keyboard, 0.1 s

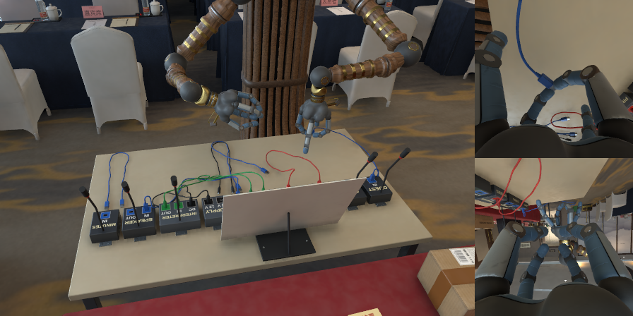R 77 741 1282, 90 42 7, 27 -70 65, 38, tips 0 -29 179, 29 0 179, 0 28 179, -29 0 179. L 330 880 1344, 0 100 0, 93 0 -37, 5, tips 0 12 161, 116 0 177, 0 -13 160, -115 0 177. Base. Camera 965, 0 60 80, 100 0 0

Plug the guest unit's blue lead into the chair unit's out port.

L> a1 r3 q4 x5
